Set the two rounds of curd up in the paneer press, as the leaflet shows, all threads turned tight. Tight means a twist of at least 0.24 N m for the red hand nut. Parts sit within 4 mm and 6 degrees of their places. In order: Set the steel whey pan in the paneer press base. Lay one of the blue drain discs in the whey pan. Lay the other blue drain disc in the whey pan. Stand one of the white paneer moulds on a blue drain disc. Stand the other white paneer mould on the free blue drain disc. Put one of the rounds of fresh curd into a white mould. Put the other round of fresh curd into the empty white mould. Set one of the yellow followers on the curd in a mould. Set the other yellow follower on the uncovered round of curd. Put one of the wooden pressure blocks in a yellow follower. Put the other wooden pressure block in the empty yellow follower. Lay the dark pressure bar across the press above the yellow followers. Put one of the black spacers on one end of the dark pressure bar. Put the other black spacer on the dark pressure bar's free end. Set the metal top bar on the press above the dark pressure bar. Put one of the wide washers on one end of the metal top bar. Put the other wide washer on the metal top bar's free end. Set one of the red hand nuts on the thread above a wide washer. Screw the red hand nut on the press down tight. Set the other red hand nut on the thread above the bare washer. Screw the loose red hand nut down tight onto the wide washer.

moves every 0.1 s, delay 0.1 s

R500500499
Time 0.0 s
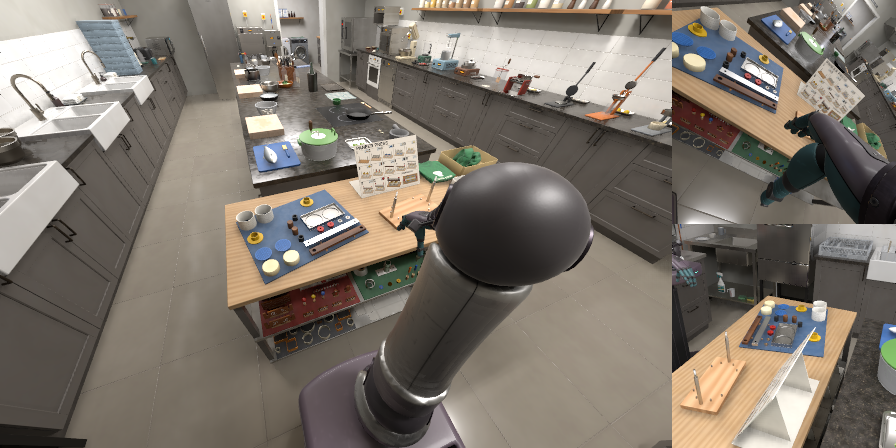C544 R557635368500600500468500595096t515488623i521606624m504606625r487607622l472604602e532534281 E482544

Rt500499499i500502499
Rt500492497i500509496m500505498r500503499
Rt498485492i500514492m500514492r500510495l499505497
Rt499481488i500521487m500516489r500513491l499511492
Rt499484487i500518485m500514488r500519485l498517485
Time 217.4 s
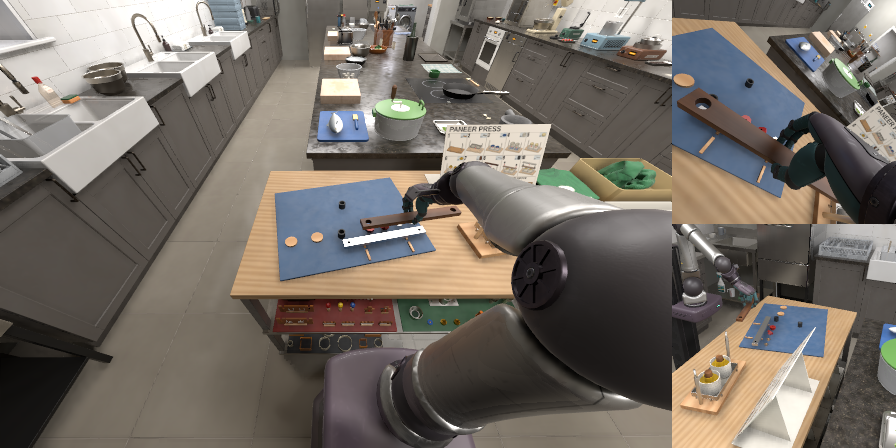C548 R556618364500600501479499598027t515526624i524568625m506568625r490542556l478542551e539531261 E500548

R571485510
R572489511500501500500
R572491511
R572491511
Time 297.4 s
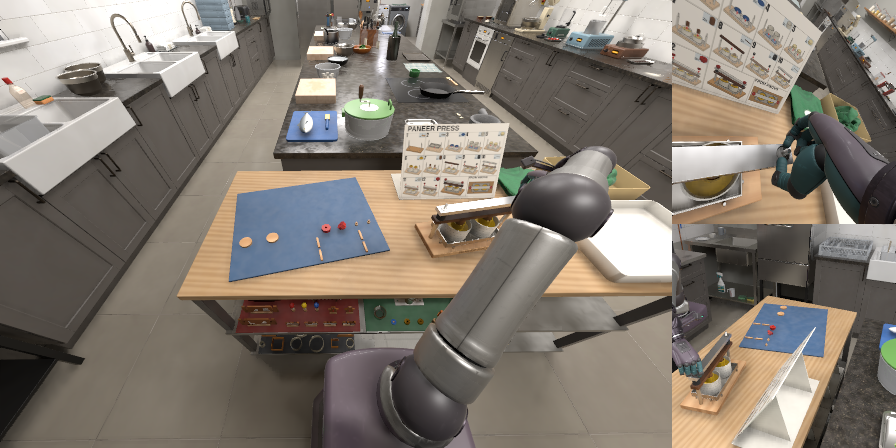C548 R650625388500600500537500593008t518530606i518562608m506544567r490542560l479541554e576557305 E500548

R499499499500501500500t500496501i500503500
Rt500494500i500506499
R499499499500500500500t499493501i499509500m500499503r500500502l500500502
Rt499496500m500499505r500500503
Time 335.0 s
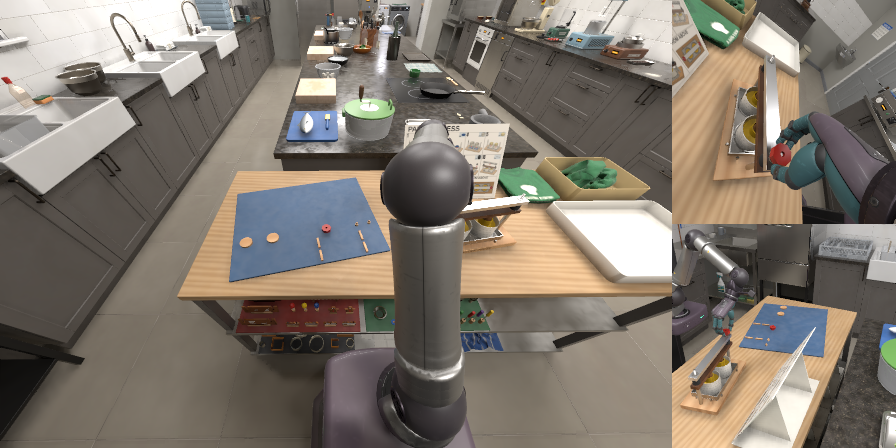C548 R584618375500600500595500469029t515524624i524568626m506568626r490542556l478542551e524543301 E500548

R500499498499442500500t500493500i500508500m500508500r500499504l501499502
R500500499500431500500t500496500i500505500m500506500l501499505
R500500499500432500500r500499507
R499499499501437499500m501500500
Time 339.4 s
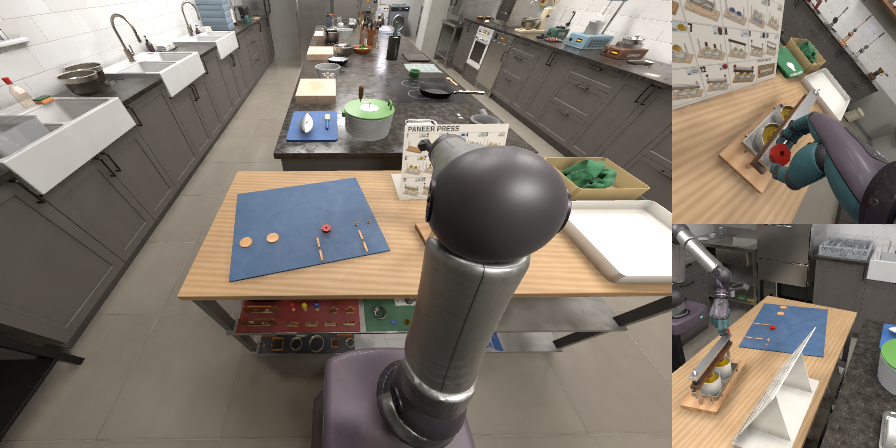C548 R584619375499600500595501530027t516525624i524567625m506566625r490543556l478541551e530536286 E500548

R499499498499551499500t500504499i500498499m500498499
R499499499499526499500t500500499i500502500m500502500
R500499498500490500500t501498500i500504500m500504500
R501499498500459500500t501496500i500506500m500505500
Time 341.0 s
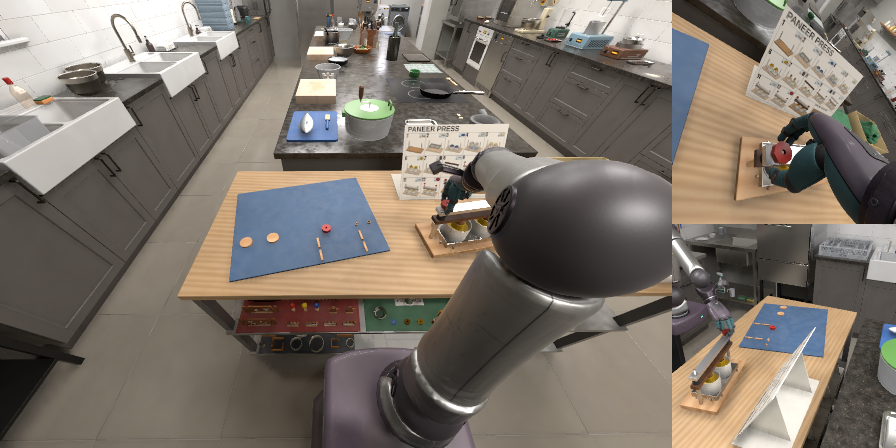C548 R584619375500600498523502597042t515518624i524575625m506576626r490541565l479540559e543533276 E500548

R501498500502439501500
R501498501502432501500
R501498501502427502500t500501500i500499500m500498500
R501498500501426502500t500505500i500495500m500494500
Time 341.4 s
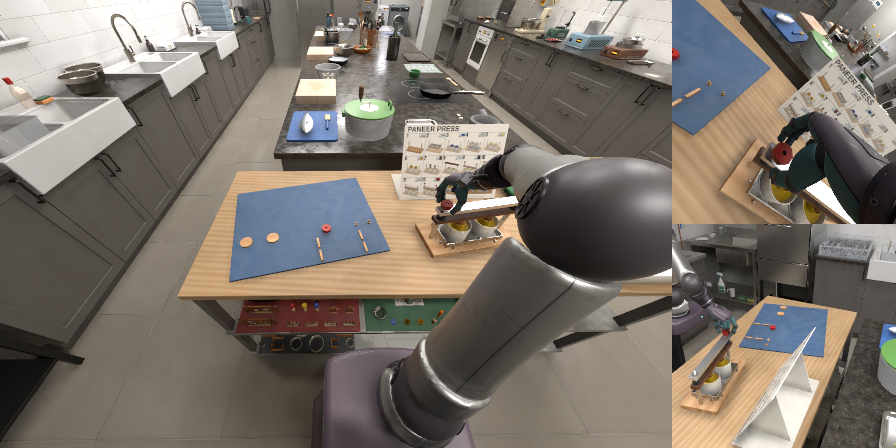C548 R584619375501600498462502593042t515518624i524575625m506576626r490540566l478539560e554536281 E500548

R501499499500426502500
R502499498500440502500t500504500i500495500m500494500
R501500498500462501500t500503500i500495500m500494500
R501500498500496501500t500499500i500495500m500494500
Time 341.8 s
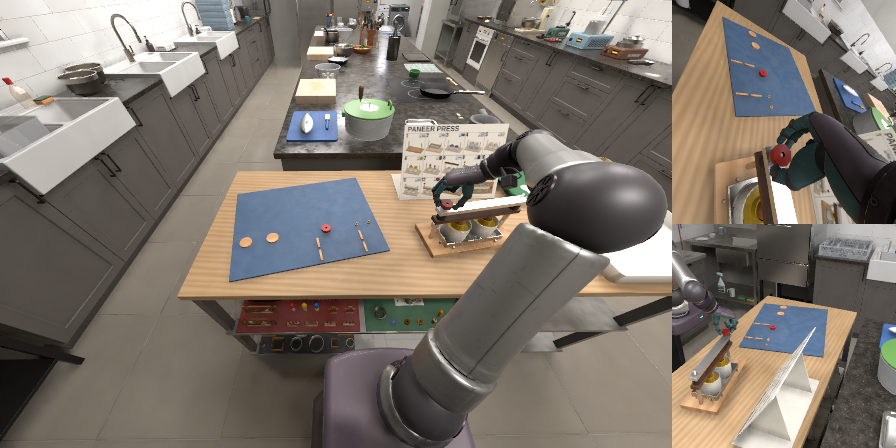C548 R583619375501600500408501539032t515522624i524570625m506569626r490540566l478539560e568545294 E500548

R500500498500529500500t500501500i499499500m500498499
R500500497500554500500t500508499i499497499m500497498r500500499l501500499
R501499497500567500500t501515497i499495498m500494497r500500497l501500497
R501499498500573500500t502518496i499493498m499491497
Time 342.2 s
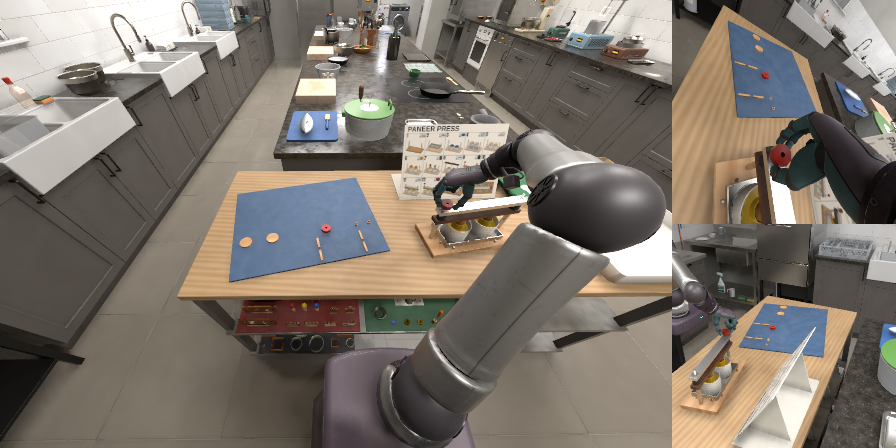C548 R583619375500600499414501550030t515523624i524567625m506568626r490540566l478539559e566543291 E500548

R501499498500575500500t502516496r500500497l501501497
R501499498501570499500t502516496i499492498m499489496r500500497l501501497
R502499498502562499500
R502499498502554499500r500500497l500500498
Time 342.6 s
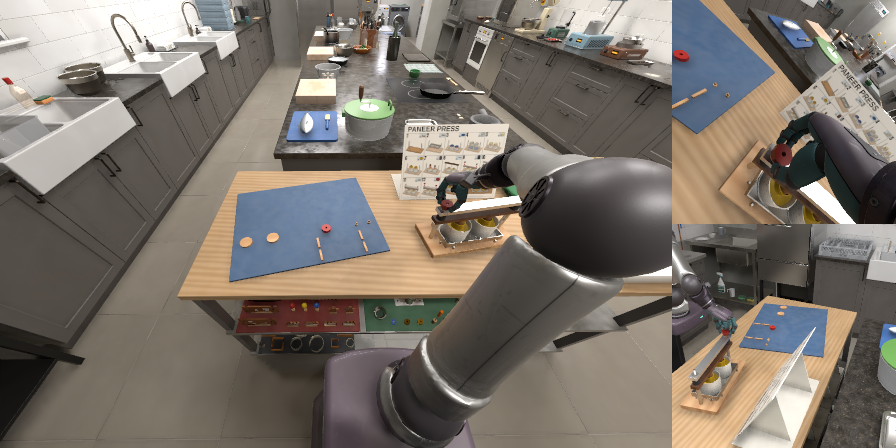C548 R583619375500600498475502597027t515525624i524567625m506568626r490540562l479540555e552535280 E500548

R502499498501549499500
R501499498501546499500r500501497l500500498
R501499498501545499500
R501499498501545499500
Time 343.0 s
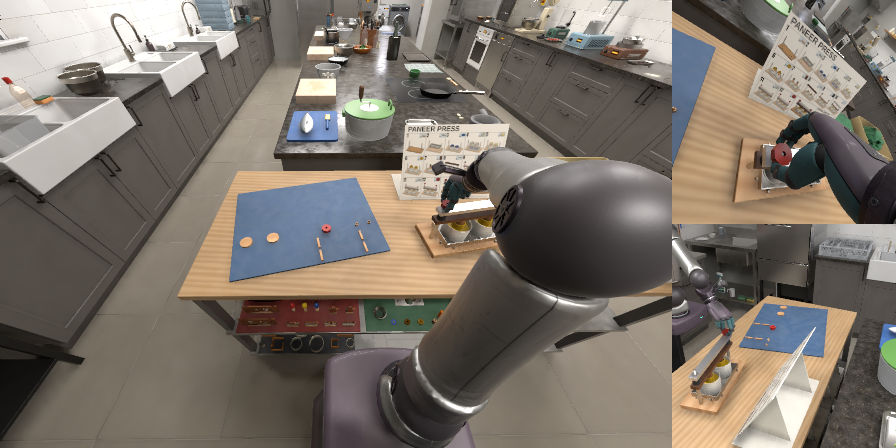C548 R583619375500600499530501595027t516526624i524567625m506568625r490540559l479540553e543533275 E500548

R501499498500547499500r500501499l500501499
R502499498500550499500
R502499498500554499500
R502499498500561498500r499501499l500501499
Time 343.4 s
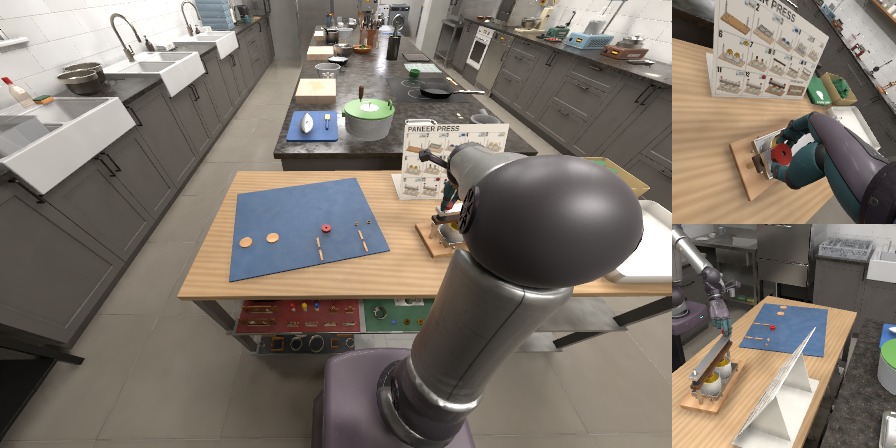C548 R583619375499600499567501574027t516526624i524567625m506568625r490541557l478541552e536533278 E500548

R502499497500568498500
R501499497500573498500e472528561
R501499497500567498500t499510498i499494499m500493498r500501500
R500499498499547499500t499503500i500499500m500499500r501500500
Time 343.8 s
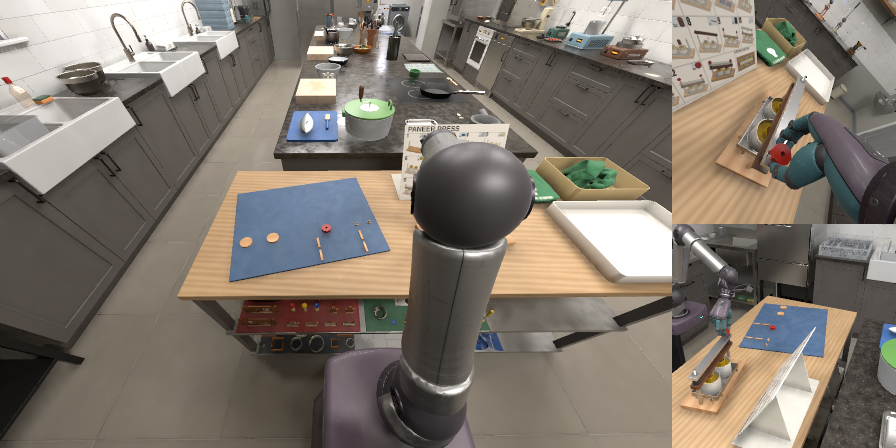C548 R584619375499600500600501506027t517525624i524567625m506567625r490542556l478542551e528538291 E500548

R500499498499519499500t500499500i500502500m500502500
R501499498499484500500t500498500i500504500m500504500r500499500
R501499498500455500500t500495500i500507500m500508500r499499501l500499501
R501499498500437501500t498495500i500506500r499500504
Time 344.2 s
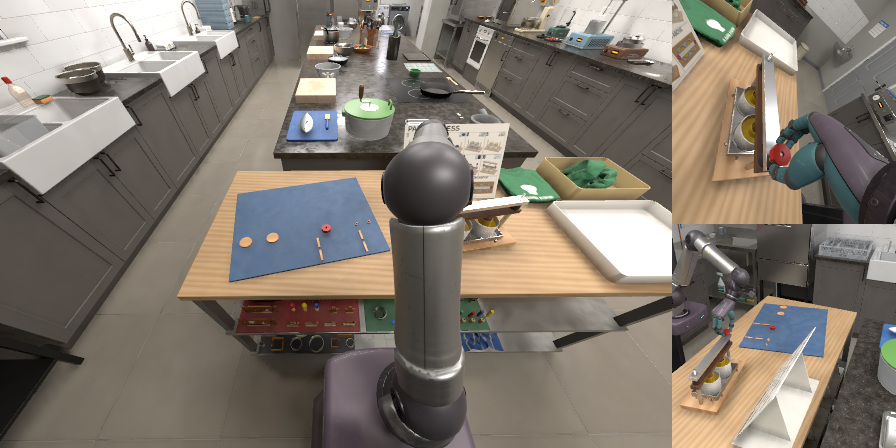C548 R584619375500600500596500473032t517522625i524569625m506569625r491542556l478542551e525542300 E500548

R500499499500430500500t498496500i499504500m500504500r500499504l501498505
R499499500501433500500t499499500r500499507l501499504
R498499500501438499500
R499499500502444500500r500500504l501499503
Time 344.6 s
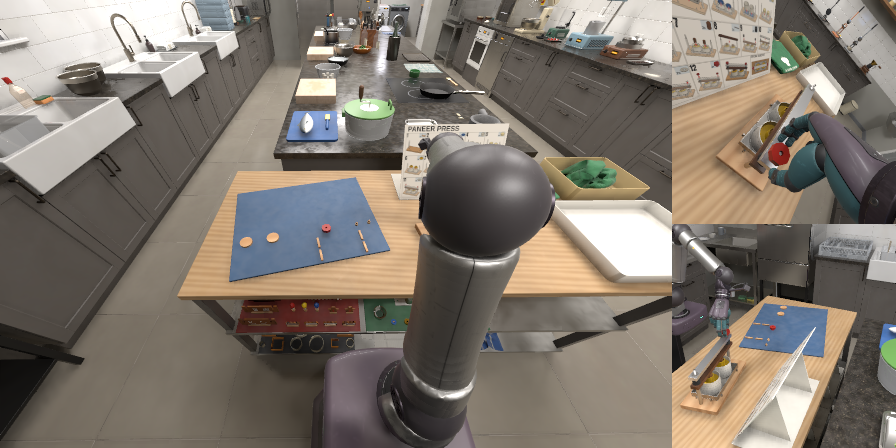C548 R584619375499600498591502541043t515517625i524575625m506576626r490540561l479540555e531535284 E500548

R500498499502449499500r500500502
R501497499502453499500l500499502
R502497499502455499500r500500501l500500502
R502498500502455500500
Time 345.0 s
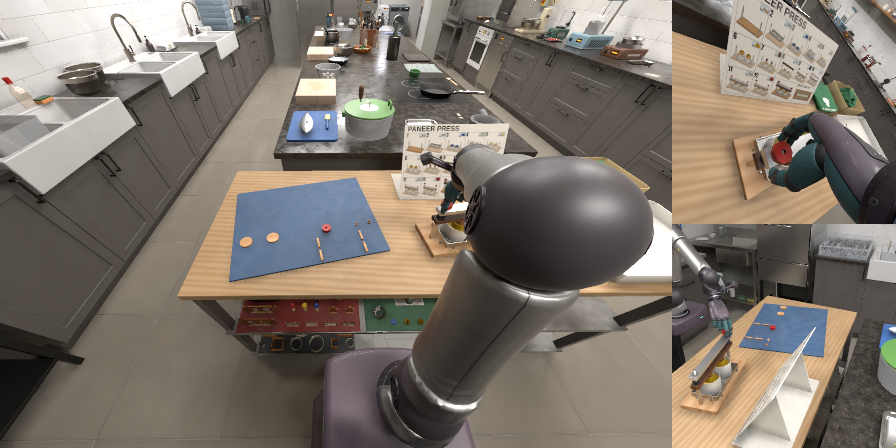C548 R583619375499600498554502584042t516518625i523575625m506576626r490540566l479539558e538533276 E500548

R502498501502454500500
R501498501502453500500
R500497501502446501500
R500497500502438501500
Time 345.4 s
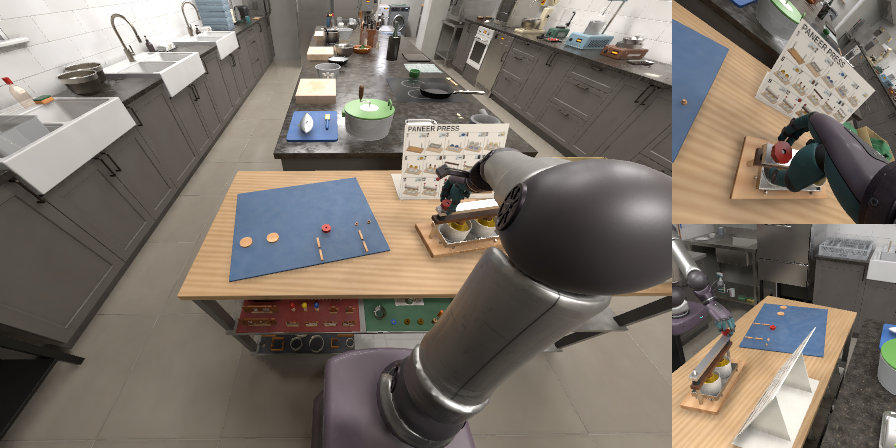C548 R584619375500600498508502600042t516518625i523575625m506576626r490540566l479539559e546533276 E500548

R501498501502431501500
R501498500502427501500t499504500i500497500m500496500
R501499500501426502500t499506500i500495500m500494500
R501499499501427502500t500506500i500495500
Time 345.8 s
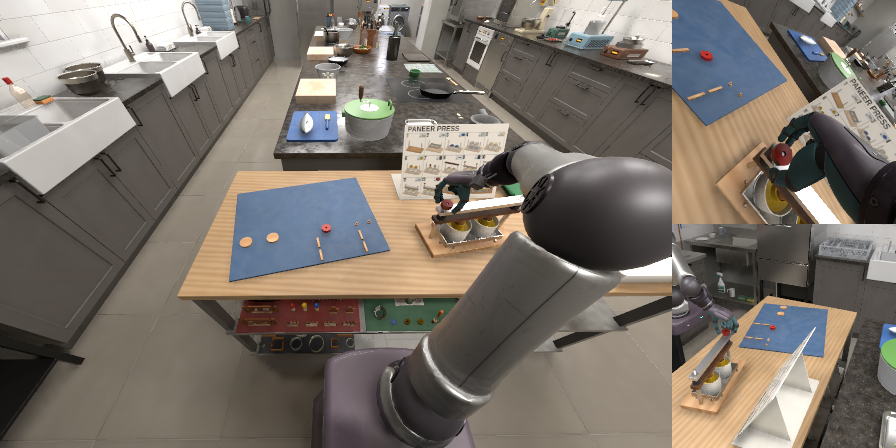C548 R583619375501600499442502581041t515519625i523574625m506575626r490540566l479539559e558538285 E500548

R502499499500444502500t500505500i500495500m500494500
R501499498500466501500t500505500i500495500m500494500
R501499498500484501500t500500499i500495500m500499500
Rt500505498i500498499m500497498
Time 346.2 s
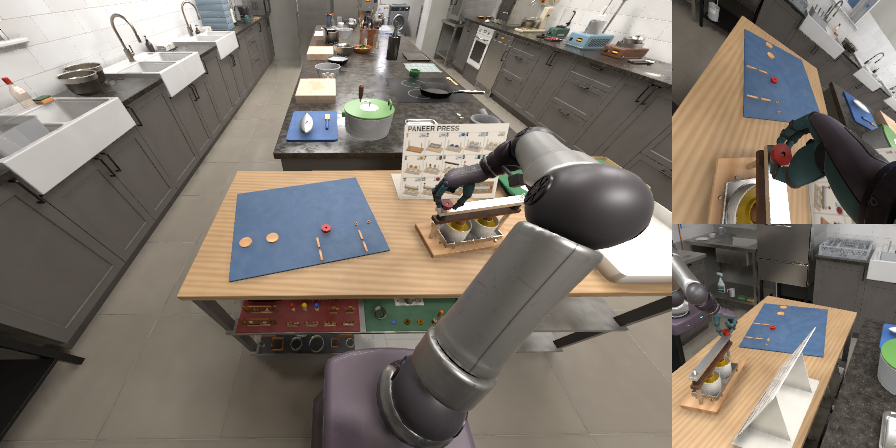C548 R583619375500600500404500529029t516524625i524569626m506569626r490540566l479539559e570547296 E500548

Rt500512497i499496499m500494497r500500497l500501498
R500499499t501518496i499493498m500490497l501500497
R500499499500502500500i499492498m500490497r500500497l501500497
R499499500501518499500r500500497l501501498
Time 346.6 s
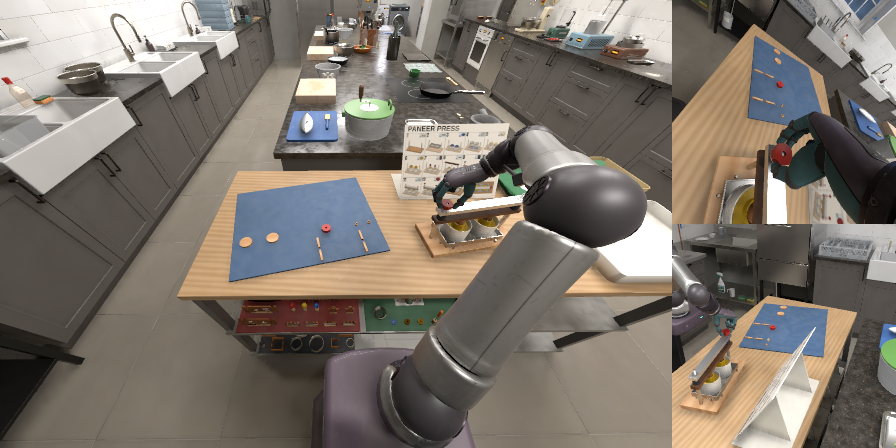C548 R584619375500600499403500524027t516526624i524568625m506569626r490540564l479539557e571548297 E500548

R499499500501540499500r500500497l501500498
R498498500501559499500m500490496r500500497l500500498
R499498500501569500500r500500497l500500498
R499498500501573500500
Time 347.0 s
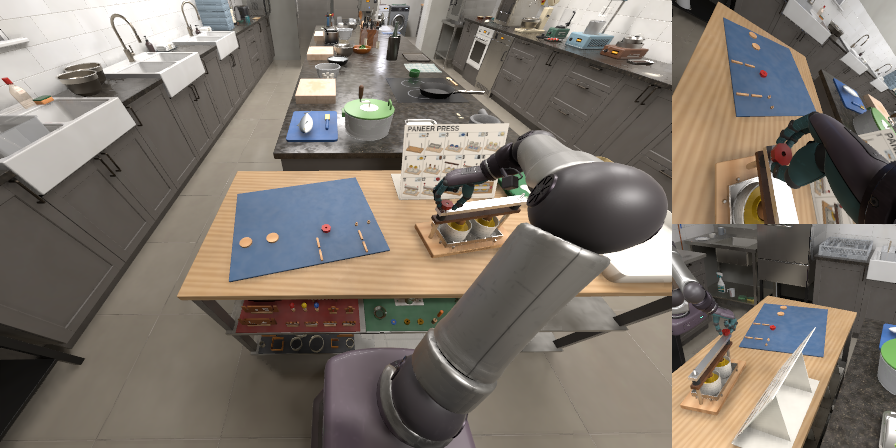C548 R583619375501600500411501546027t516526624i524567625m506568626r490540561l479539555e566543291 E500548

R500498499501573500500t500517495r500501497l500501498
R500498499502567500500
R501498499502559500500
R501498499501552500500
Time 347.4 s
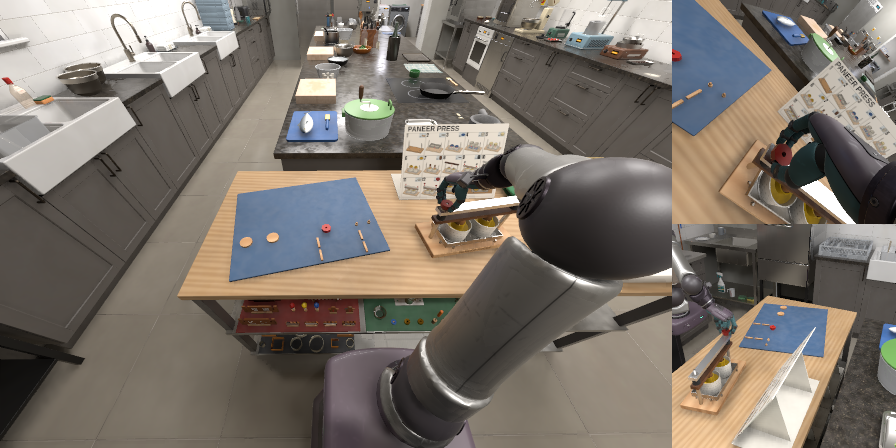C548 R583619375500600499479501598026t515526624i524567625m506568625r490541557l479540552e551535279 E500548

R501498499501548499500r500501499l500501499
R501498499501545499500
R501498499501543499500
R501498499501543500500t502516496r499502499
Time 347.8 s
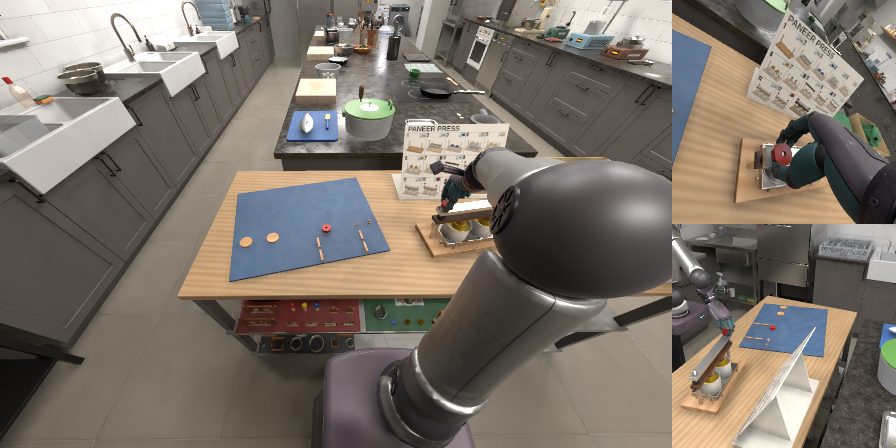C548 R583619375500600499533501594026t515527624i524567625m506569625r490542556l478541551e542533275 E500548

R501498499501546500500
R501498499501550499500
R501498499500555499500
R501498499500562499500
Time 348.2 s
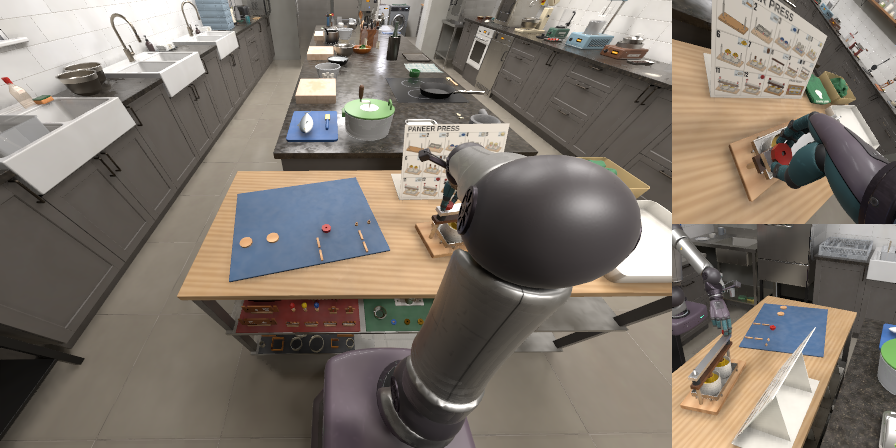C548 R583619375499600500573501568026t516527624i524568625m506569625r490543556l478541551e536533278 E500548

R502498498500568499500
R501498498500572499500
R501498498500565499500t500510498i499495499m500494498
R500498498500545499500t500502500i500499500m500499500
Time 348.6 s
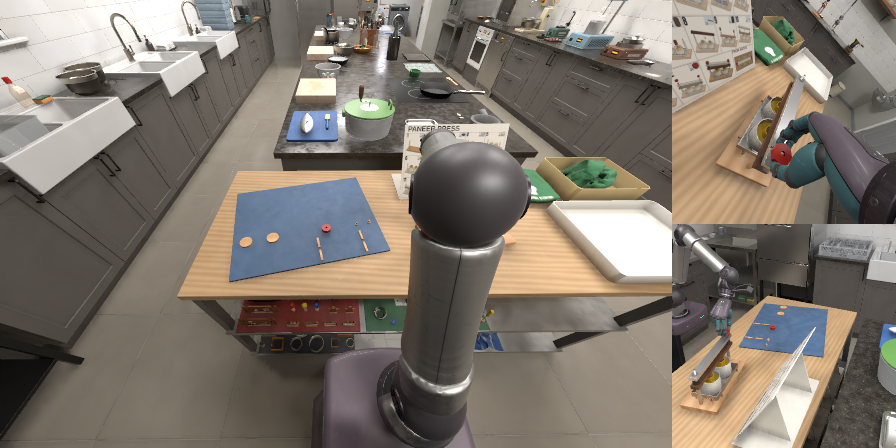C548 R584619375499600500600501504027t517526624i524568625m506568625r490543556l478541551e528538292 E500548

R500498498500516499500t500499500i500502500m500502500
R500499498500480500500t500497500i500504500m500504500
R500499498499452500500t500494500i500507500m500507500r500499501l500499501
R500500498499436500500t498494499m500505500r500499502l501498503
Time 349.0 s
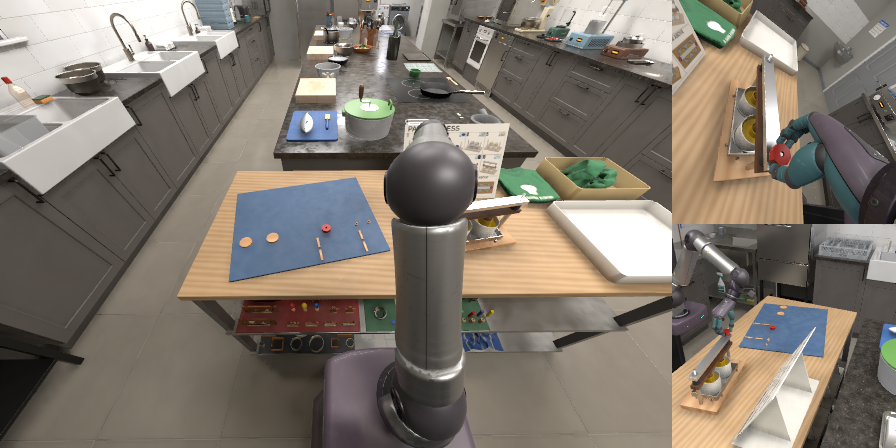C548 R584618375501600501597500474032t517523625i524570625m506570625r490543556l478541551e526542299 E500548

R499500499500431500500t498495499r500498506l501498505
R499500500501434500500t499498500r500499504
R499500500501439500500t499500500r500499506
R500499499501445499500t500501500i499500500r500499505l500500502
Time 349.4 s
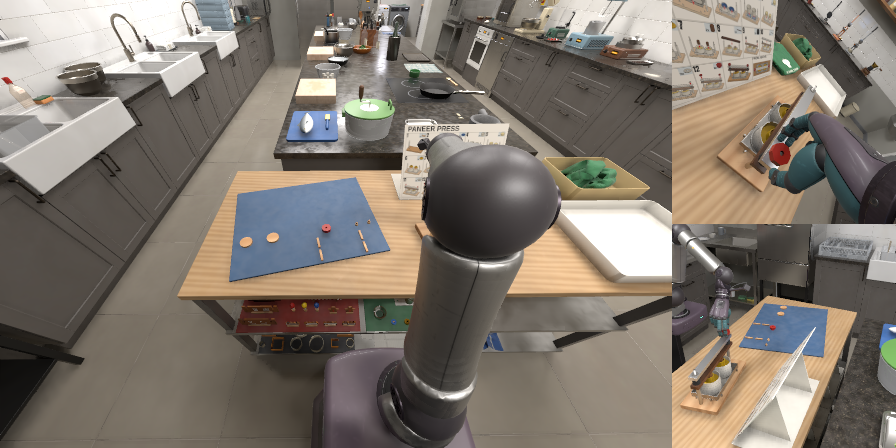C548 R584619375499600499591501542043t515517624i524575626m506575626r490541561l479539555e532535283 E500548

R500498499502450499500r500499503
R501497499502454499500r500500502l500500502
R501498499502456500500
R501498500501456500500l501500502
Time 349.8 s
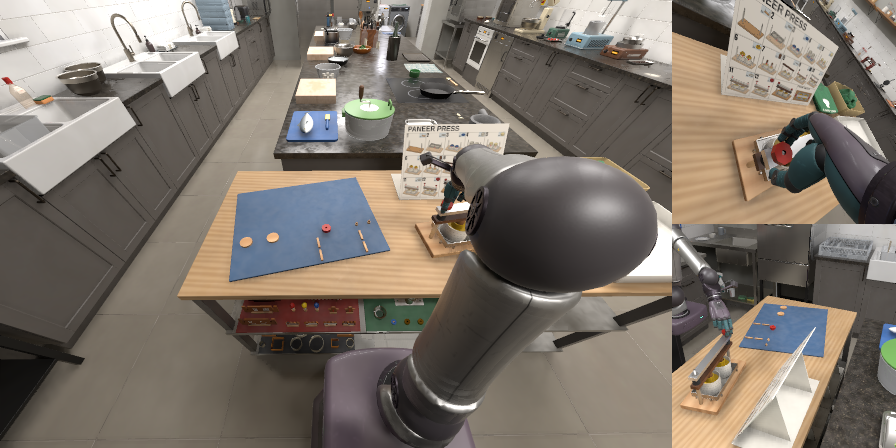C548 R583619375500600499553501585043t515518624i523575625m506575626r490540565l478539558e539533276 E500548

R501498500502455500500
R501498501502453500500
R501498501502447500500
R501498501502438501500
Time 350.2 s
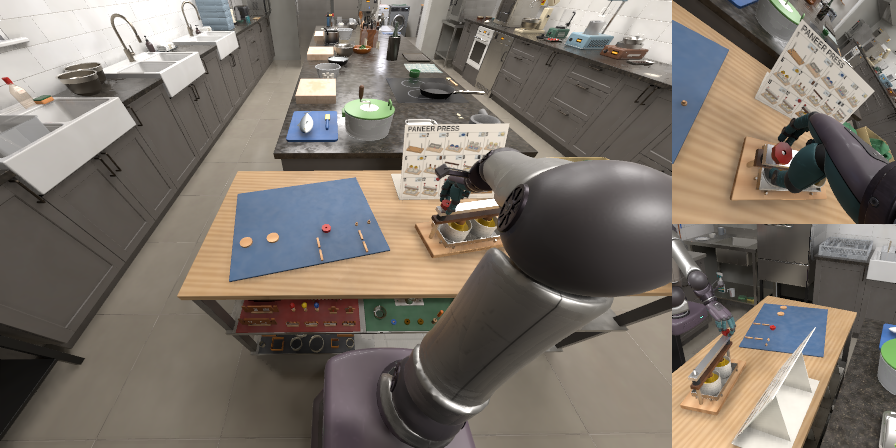C548 R583619375500600498508502600043t515518624i523575625m506575626r490540566l479539559e546533276 E500548

R500498501502431501500
R501498500501427502500t500503500i500496500m500496500
R501498499501426501500t500505500i500495500m500495500
R501499499501427501500i500495500m500494500
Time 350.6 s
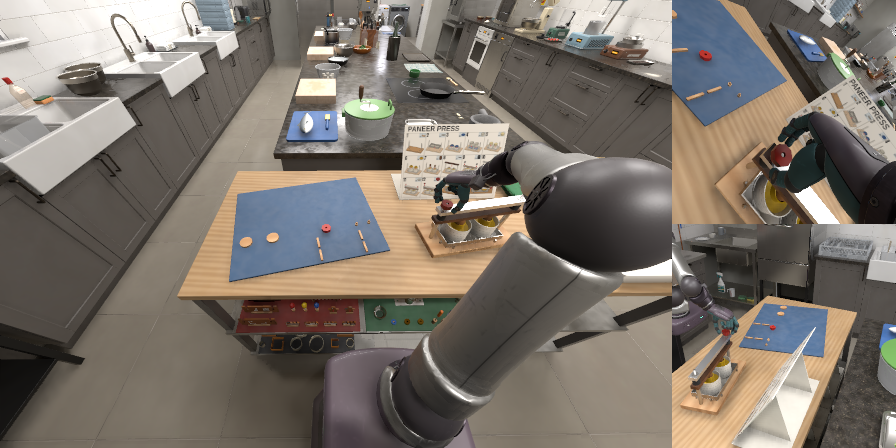C548 R583619375501600499442502581041t515518624i523574626m506574626r490540566l479539559e558538284 E500548

R501499499501444502500t500504500i500495500m500494500
Rt500503500i500495500m500494500
R500499498500503501500t500499500i500495500m500494500
R500499498500535500500t499502499i500498499m500498499
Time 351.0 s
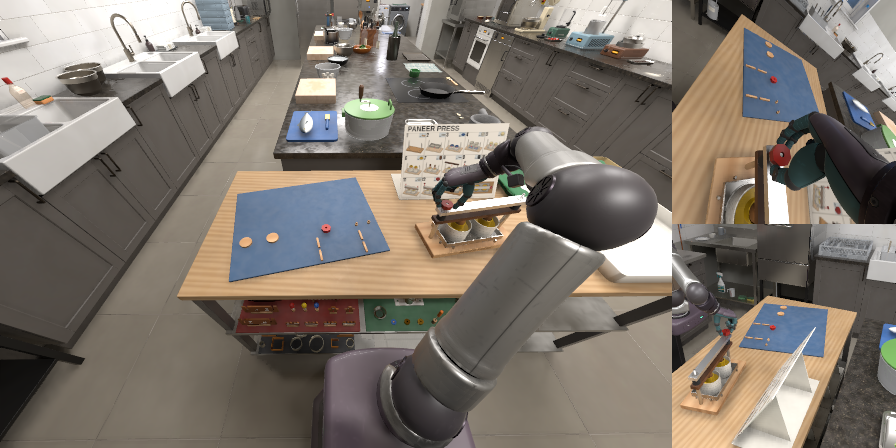C548 R583619375500600501404500529030t516523624i523568626m506568626r490540566l479539559e570547295 E500548

R500500498500557500500t499510498i500496499m500496498r500500498l500500498
R501500498500569500500t501517496i499494498m499493496r500500497
R501499499500573500500t502517496i499493498m499491496r500500497l501500497
R501499499501574500500t503517496i499492498m500490496r500500497
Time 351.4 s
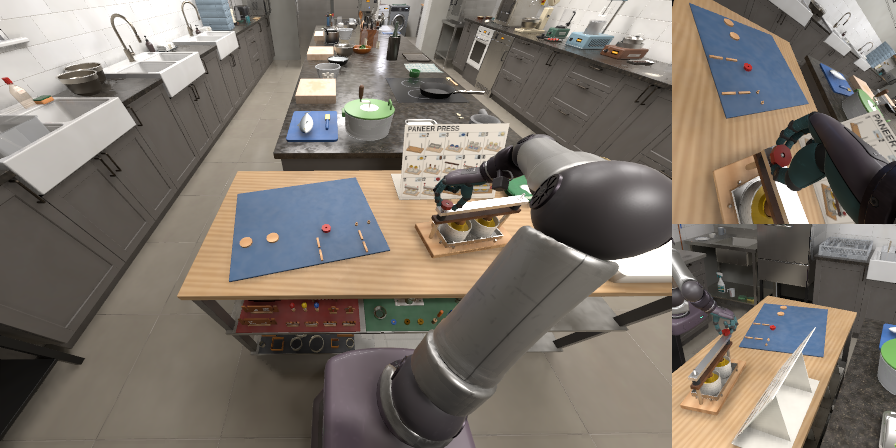C548 R583619375501600500427501569028t514524624i524566625m506567625r490540565l479539558e563540287 E500548

R501499498502568500500m500490497r500500497l501501498
R501499498502560500500r500500497l500500498
R501499498501553500500r500500497l500500498
R500499498501548500500
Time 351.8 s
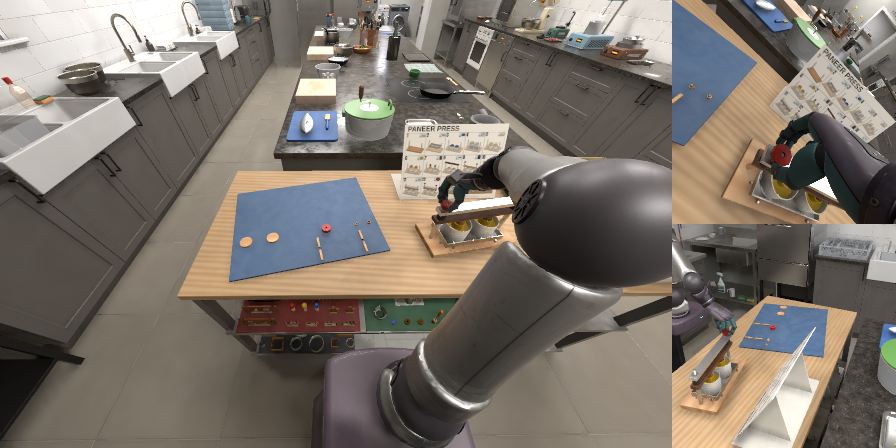C548 R583619375500600499494501600027t515525624i524566625m506568626r490540561l479540555e549534277 E500548

R500499498501545499500t502515497r500501497l500501498
R500499498501544499500
R500499498501544499500
R500500499501547499500t501514496m499488496r500501498l500501499
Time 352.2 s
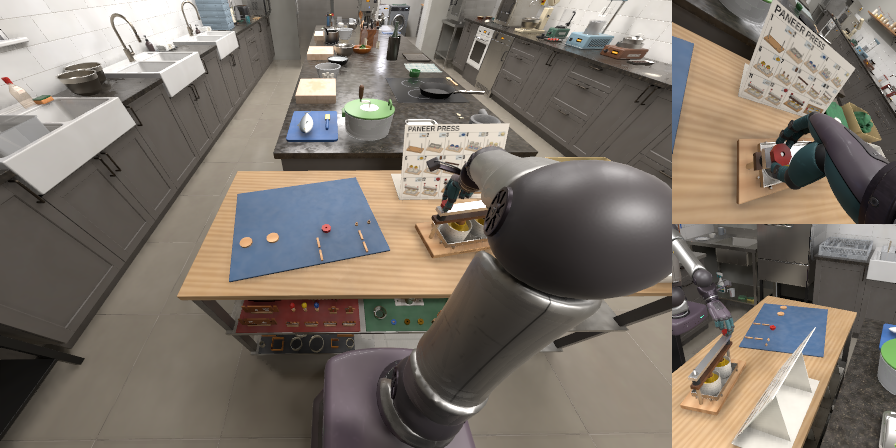C548 R583619375500600499544501590027t516526624i524567625m506568626r490541558l479540553e540533275 E500548

R500499499501550499500
R500499499500554499500
R500499499500561499500i498490497r499502499l500501499
R500499498500568499500
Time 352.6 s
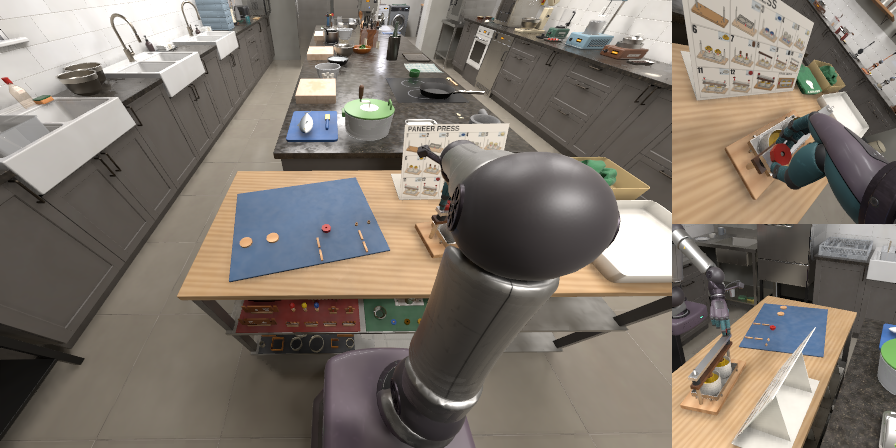C548 R583619375499600500583501556027t516526624i524567626m506568626r490542556l478541552e534534280 E500548

R500499498500573499500
R499499498500566499500t500509498i499495499m500494498
R499499498499545499500t500502500i500499500m500499500r500499500
R499499498499515499500t500499500i500502500m500502500
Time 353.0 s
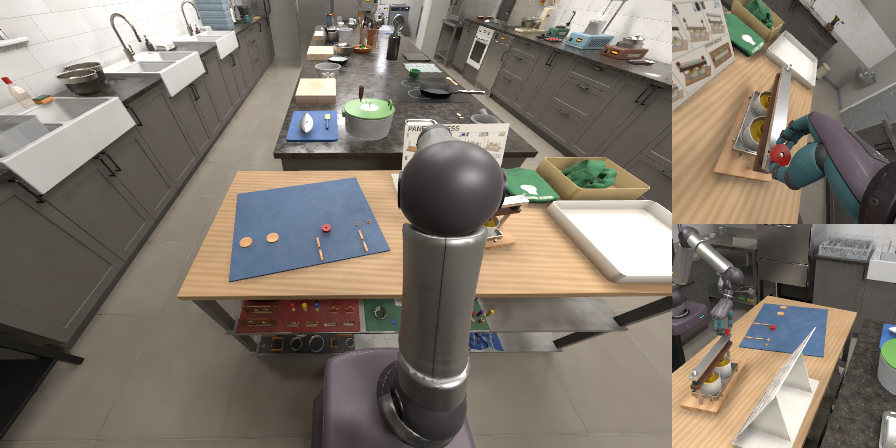C548 R584619375499600501599501485027t517525624i524567625m506567626r490543556l478542551e527540296 E500548

R499499498499480500500t500497500i500504500m500504500
R500499499500452500500t499494500i500508500m500508500r500500502l500499501
R500500499500435500500t499493500i500507500m500507500r500499504l501497503
R500500499500431500500t499497500i500504500m500504499l501498506
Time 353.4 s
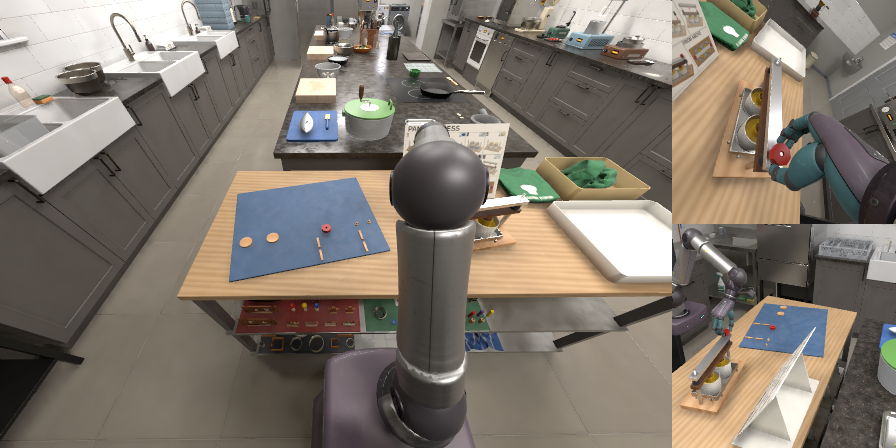C548 R584619375500600500599500488036t517521624i524572626m506572626r490542556l478542551e527540296 E500548

R499500499501434499500t499500500r500499506l501499503
R499499499501440499500i500499500l500500502
R500498499502445499500r500501503l500500502
R501498499501450499500r500500502
